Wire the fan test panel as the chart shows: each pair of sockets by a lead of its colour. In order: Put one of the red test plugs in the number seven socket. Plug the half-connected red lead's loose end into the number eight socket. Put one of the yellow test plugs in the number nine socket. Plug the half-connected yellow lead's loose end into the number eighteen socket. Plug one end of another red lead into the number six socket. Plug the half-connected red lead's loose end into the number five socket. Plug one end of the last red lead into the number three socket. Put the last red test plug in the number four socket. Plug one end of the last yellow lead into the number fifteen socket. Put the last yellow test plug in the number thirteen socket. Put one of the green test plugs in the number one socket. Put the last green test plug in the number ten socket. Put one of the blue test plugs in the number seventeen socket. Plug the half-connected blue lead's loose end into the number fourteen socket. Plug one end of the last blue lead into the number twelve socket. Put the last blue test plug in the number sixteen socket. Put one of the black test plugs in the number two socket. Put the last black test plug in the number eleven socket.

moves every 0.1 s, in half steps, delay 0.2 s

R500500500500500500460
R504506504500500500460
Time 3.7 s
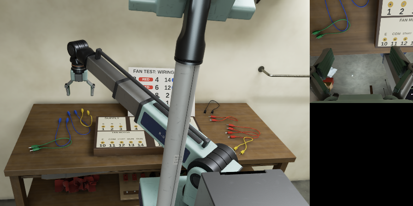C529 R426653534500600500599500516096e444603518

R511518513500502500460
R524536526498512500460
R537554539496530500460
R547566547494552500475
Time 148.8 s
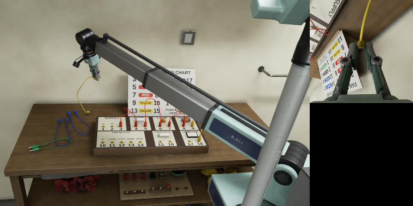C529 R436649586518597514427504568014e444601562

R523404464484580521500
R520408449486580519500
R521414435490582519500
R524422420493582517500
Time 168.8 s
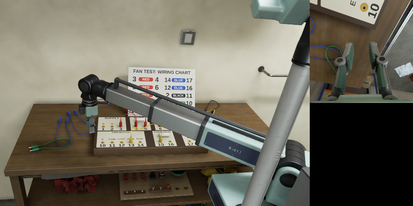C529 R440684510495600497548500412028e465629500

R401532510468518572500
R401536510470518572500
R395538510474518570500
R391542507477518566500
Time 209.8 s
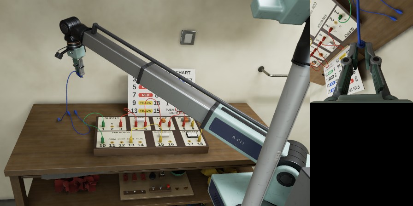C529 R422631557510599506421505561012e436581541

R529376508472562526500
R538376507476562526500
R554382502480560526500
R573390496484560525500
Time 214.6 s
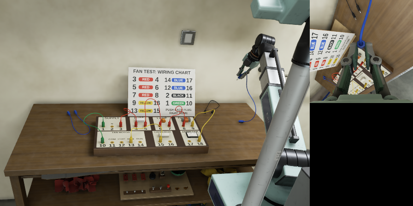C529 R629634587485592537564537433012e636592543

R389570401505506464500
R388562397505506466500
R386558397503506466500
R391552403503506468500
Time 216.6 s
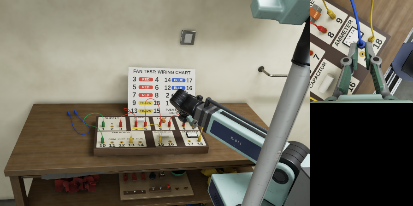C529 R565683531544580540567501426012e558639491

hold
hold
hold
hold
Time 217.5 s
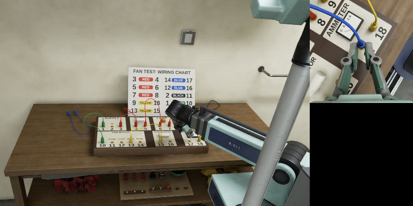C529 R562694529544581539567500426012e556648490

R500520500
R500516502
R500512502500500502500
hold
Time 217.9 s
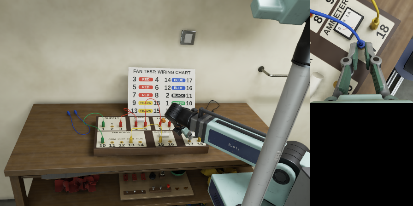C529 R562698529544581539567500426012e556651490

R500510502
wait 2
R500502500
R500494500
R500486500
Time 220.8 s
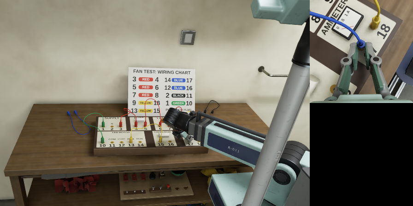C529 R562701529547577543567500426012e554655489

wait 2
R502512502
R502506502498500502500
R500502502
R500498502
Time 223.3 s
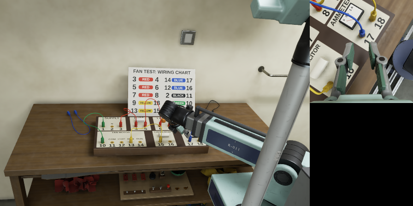C529 R555690523546578542567500426027e550645485

R531404539474438518500
R544424550471428518500
R550444556469424516500
R552456558467422511500
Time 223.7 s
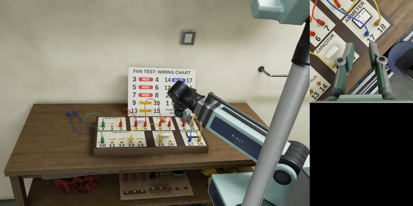C529 R555668524527587542584500446027e556626484

R553466560467422507500
R553472562465420505500
R553480564466420501500
R553486566468420497500
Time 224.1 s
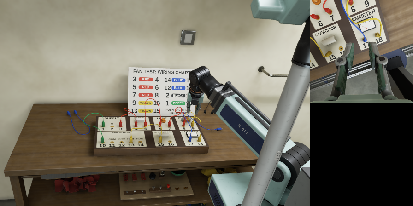C529 R563661534504595531599499488027e574616496

R553494566469420491500
R553500564469420488500
R551510564469420484500
R549518564469420482500
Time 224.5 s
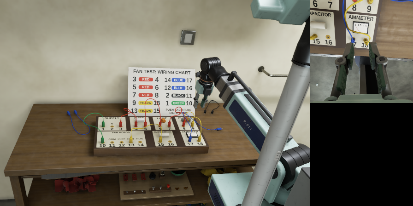C529 R572659544496599512595500532027e584611514

R543528562472420478500
R540536557474420474500
R536544553476422468500
R532550547479422464500
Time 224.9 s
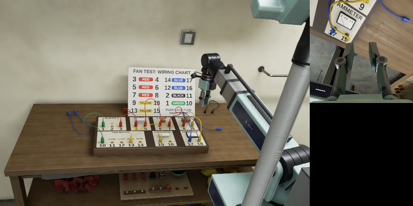C529 R579661554503600497575500567027e586611534

R529554542481424460500
R525558538485424457500
R523560534490426455500
R522566532494426451500
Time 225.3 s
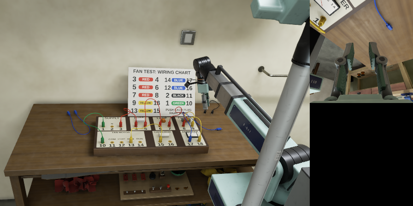C529 R585670563529595490534500594027e580619545

R524574532498430450500
R529582534502434450500
R537590537506446454500
R545592536507460462500
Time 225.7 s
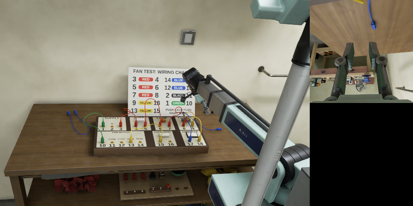C529 R589680568552586502498499600027e570633544

R544576530506476474500
R539554519
R525530510
hold
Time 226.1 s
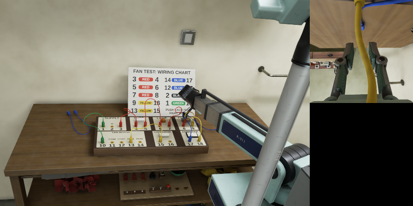C529 R596696574568570520471501596027e569652540

R504504500502500500500
hold
hold
hold
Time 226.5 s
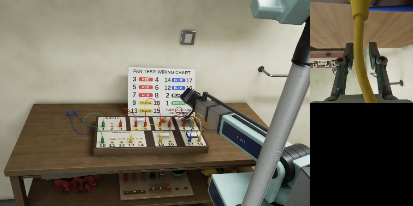C529 R598698575569570521470500596028e571656541

R506508502500500500495
R518518505
R537536511500498500500
R553552514500494500500
R563564517
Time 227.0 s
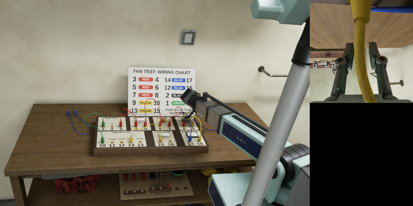C529 R599699575569569522470500596027e572657541

R563566517
R551556514500498500500
R537540511
R520522506
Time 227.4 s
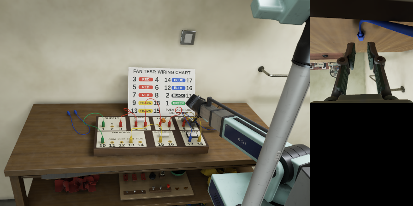C529 R608709577568569523468500595022e580665542

hold
R502504500
hold
R500500500500500500478
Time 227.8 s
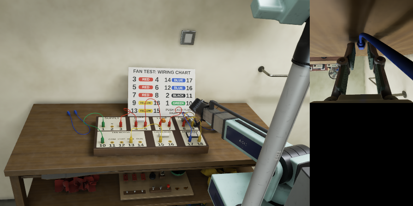C529 R613714579568569523468500595022e584669543

hold
hold
hold
hold
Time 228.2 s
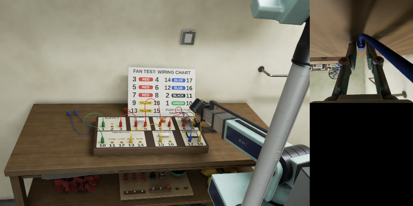C529 R613714579568569524468500595015e584670543

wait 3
R496488498
R492472493
R483440483498500504500
R474412476498504506500
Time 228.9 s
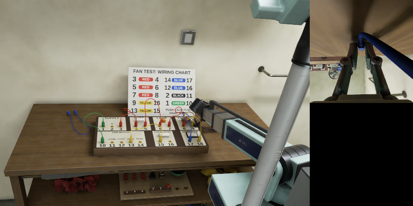C529 R613713579568569523468500595014e584669543

R464386469495510514500
R457376464494516520500
R449374464492524527500
R445376462491530533500
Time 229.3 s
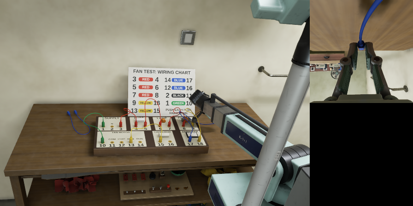C529 R608699575565573520470500596014e582658540

R439384463491538541500
R437390463492544546500
R431400462494548548500
R425410460498550550500
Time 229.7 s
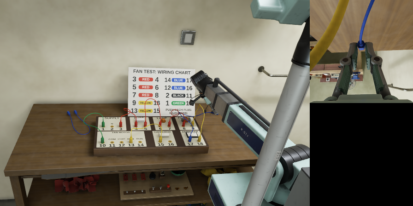C529 R599679568552585507487500599014e580635541

R417424455500552550500
R410438449504554548500
R402452444506554547500
R396466442510554545500
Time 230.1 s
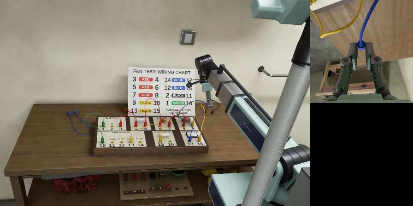C529 R589665563530595496511500599014e581617542

R393480437515554543500
R389490435517554541500
R387498435519554540500
R385500435521556538500
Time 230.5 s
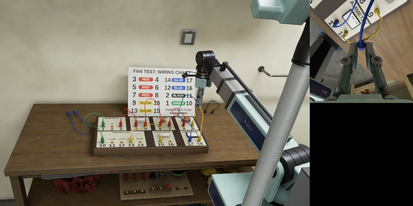C529 R570658552501600498543501590014e580609534

R387504435523556536500
R385504433525556534500
R385504433528554530500
R385502433530554526500
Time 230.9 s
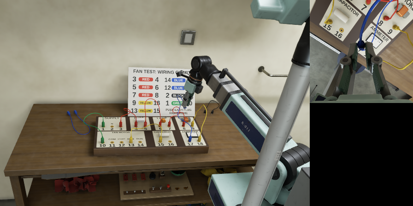C529 R552658541483598513568503573014e575610517

R385504433532554525500
R385506435534552523500
R383512435535550519500
R383520435535548517500
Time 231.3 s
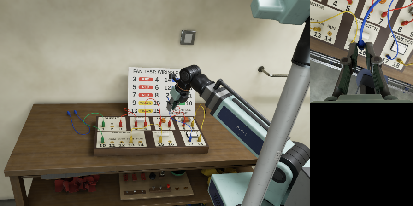C529 R533659530477591536587503549014e565614496

R385540437531544512500
R390562441529538510500
R409592455523532508500
R430614470520526506500
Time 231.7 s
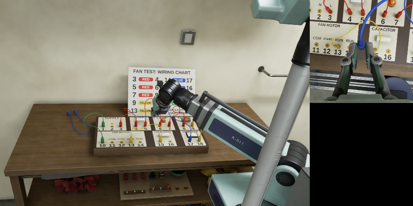C529 R514663520482580558597504525014e548622477

R455624490512516503500
R473622508506510502500
R487598515502504500500
R495570516
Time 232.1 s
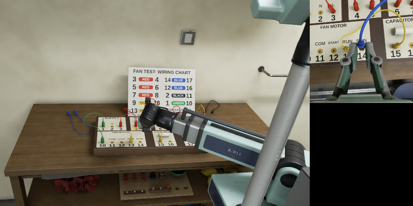C529 R503681515489572568599504511014e533639467

R499538510
R500518504
hold
hold
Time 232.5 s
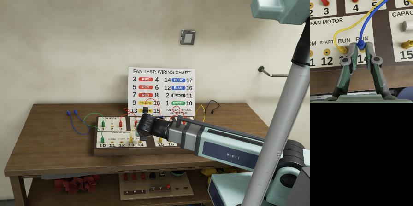C529 R502692518490572569599504510014e530650469

hold
R500508500500506496500
R498516500501510492500
R498522500
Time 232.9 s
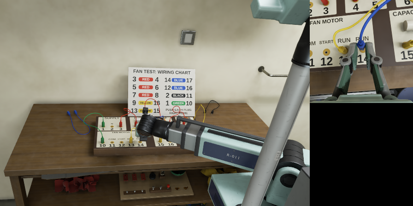C529 R501693518490572569599504510014e530651469

R498524500500504494500
R500522500
R500520500
R500516500
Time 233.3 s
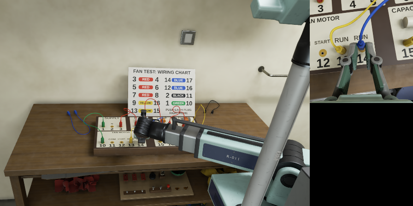C529 R501697518496572569600500506014e527653469

R500512500
hold
hold
hold
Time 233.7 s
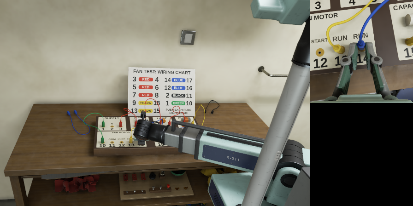C529 R501699518496572569600500506014e527656469

R500514502496500500500
R500522504
R500528504494500500500
R500528504
R500526504
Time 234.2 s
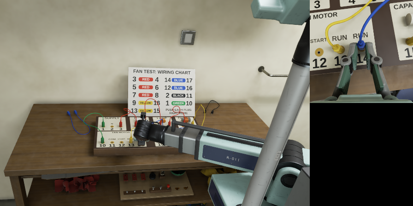C529 R501700518496572569600500506014e527656469

hold
hold
R498512502
R498506502496502500500
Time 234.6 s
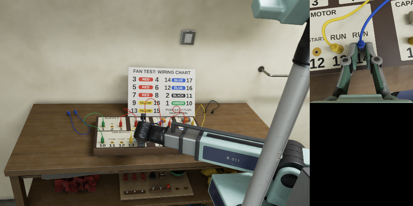C529 R501702518495572569600500507014e527658470

R498502502
R500498502498502500500
R500496500
hold
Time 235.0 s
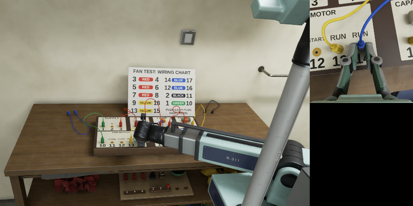C529 R501702518496573569600500506014e527658470

R500496500500500500500
hold
hold
R500500500500500500500
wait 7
R500500500500500500514
R500498500
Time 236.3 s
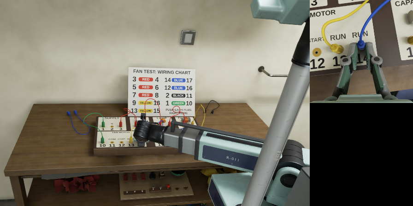C529 R501702518496573568600500506014e526657470

hold
hold
hold
hold
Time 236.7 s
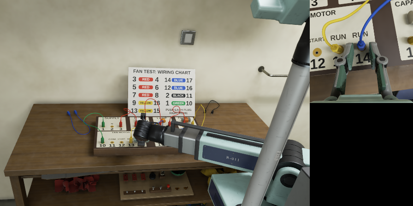C529 R501701518496573568600500506028e526657470

R499488490
R500474476
R502446450
R504422428500498500500
R503394416498494500500
R497376415496488500500
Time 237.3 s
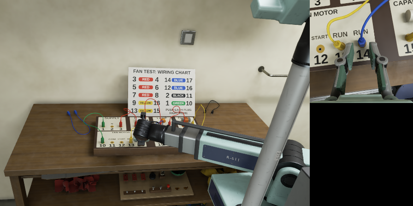C529 R501699516496573568600500506028e527654467

R484368443488474497500
R470370476482460497500
R451390516475444492500
R436414543471434490500
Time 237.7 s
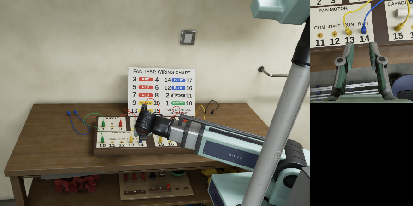C529 R501679502492575566599500512028e529638457

R427442558469426486500
R425460562469424484500
R427472562472422480500
R427478562474420478500
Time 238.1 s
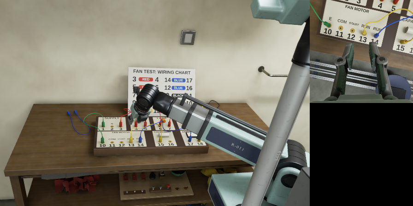C529 R492663506477585548590499544028e527620469

R427482560476420474500
R427486560478420470500
R425490558483420467500
R423492558485420465500
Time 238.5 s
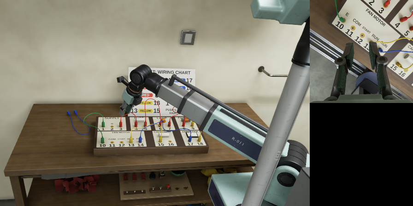C529 R480659516473594522562499579028e516612491

R423496558489420463500
R421496556493422463500
R422500554499422464500
R422502552503422462500
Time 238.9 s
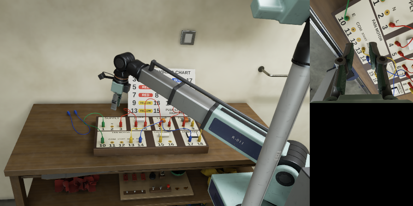C529 R467658525487599503521500598028e496607511

R422506552507420462500
R422510550511420463500
R422514550515420465500
R422518546519420467500
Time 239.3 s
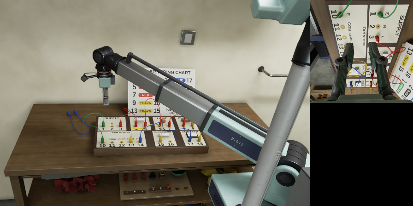C529 R455658534507600502476500597028e472606521

R424524546522420470500
R426528544526420472500
R430530543530420476500
R433536541532420478500
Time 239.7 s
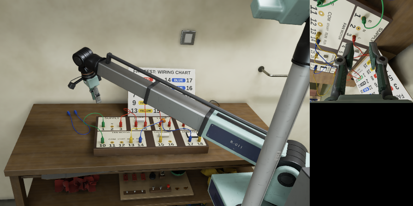C529 R442661542522596518436500577028e451611521

R435542539535420483500
R437546537537420487500
R441554535539420491500
R443558536539420495500
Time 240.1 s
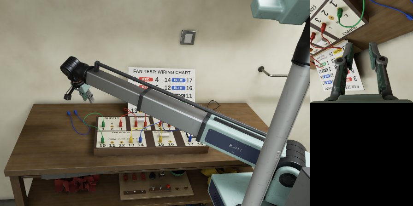C529 R432666548521589541411500546028e442620514

R445568538538420499500
R443574542536422505500
R438586547533428509500
R431592555529434510500
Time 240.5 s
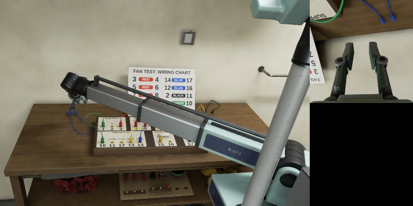C529 R421676555498575566400500497028e445634508

R429596563523448510500
R431592565515462507500
R445574560509478507500
R462552547
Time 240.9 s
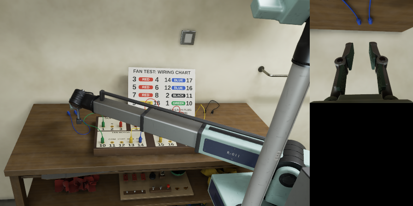C529 R410690564469562572408501460028e450654512

R482528529
hold
hold
R500502500
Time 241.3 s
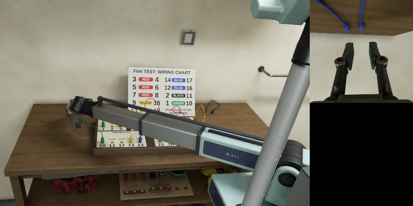C529 R402700572461558571413500451028e447665521

hold
hold
R498504506500500500495
R493508513
R486518529
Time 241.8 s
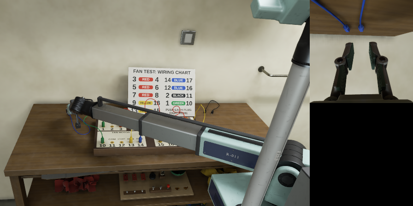C529 R402701573461558571413500451028e447665521

R479528540500498500500
R472538554500496500500
R467544560
R467546558500496500500
